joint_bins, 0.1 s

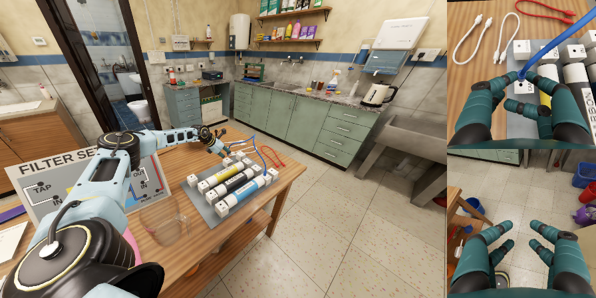R joints 47 62 -10 112 62 -96 114, 538 -379 312, 67 -1 -74, -1 -100 0, 26, tips 18 -21 131, 19 21 131, -19 21 131, -19 -20 131. L joints 92 64 -107 69 -69 39 -113, 647 433 97, 60 -20 -77, -32 -95 0, 8, tips 19 12 130, 19 -12 130, -19 -37 131, -19 -19 108. Torso joints 653. Base. Head 37 34. Camera 124 53 571, 66 50 -57, 60 -80 0

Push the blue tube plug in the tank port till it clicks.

128 128 128 128 128 128 128 58 128 128 128 128 128 128 128 128 128 128 128 128 127 128 128 128 129 127 127 0 128 128 128 128 128 128 128 128 128 128 128 128 128 128 128 128 128 128
